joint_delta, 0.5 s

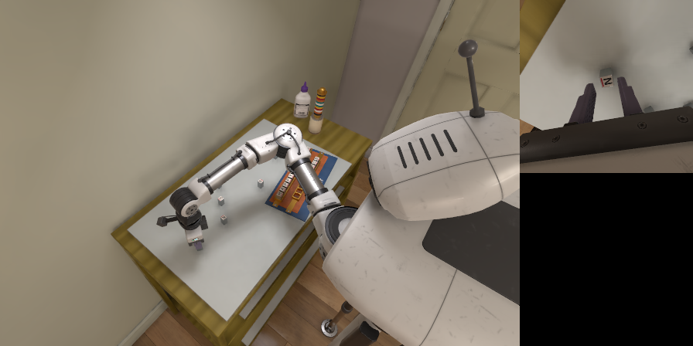R joints 33 105 -91 114 104 -83 23, 645 186 71, 0 0 -100, 84 -54 0, 33. Torso joints 686. Base. Camera 198 423 967, 40 -51 -76, -78 -63 1

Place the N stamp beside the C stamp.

R500492477507481520503500 B500500500
